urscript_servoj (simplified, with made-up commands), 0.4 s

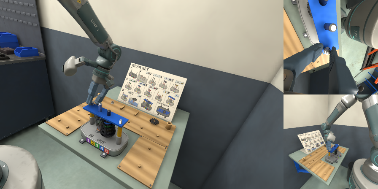R joints 27 22 113 8 64 -74, 406 -157 159, -23 26 -94, -63 69 35, 24. Torso joints 198. Base. Camera -104 -390 503, 89 0 -45, 8 -98 16
servoj([0.4713, 0.3826, 1.9661, 0.1379, 1.1250, -1.2898])
rq_move(187)
set_torso([0.198])
set_base([0.000, 0.000, 0.0000])

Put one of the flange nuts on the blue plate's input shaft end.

servoj([0.4658, 0.3693, 1.9784, 0.1337, 1.1156, -1.2825])
rq_move(179)
